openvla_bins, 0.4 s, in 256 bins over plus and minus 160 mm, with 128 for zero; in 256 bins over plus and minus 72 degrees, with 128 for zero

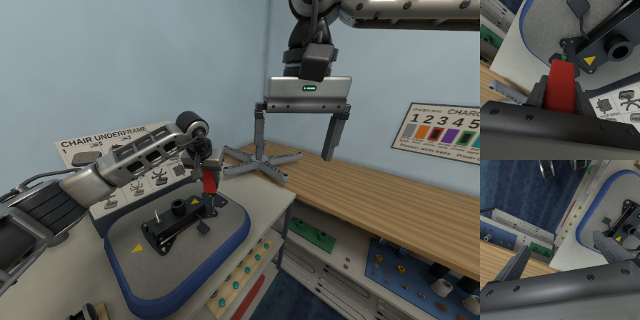R 95 -13 286, 0 89 46, -100 -1 3, 110. L -101 62 534, 6 67 74, -99 -6 14, 42. Base. Head 2 27. Camera 550, 0 -89 -46

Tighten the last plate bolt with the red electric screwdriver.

128 128 128 128 128 128 255 128 119 123 128 128 128 73 128 128 128 128 128
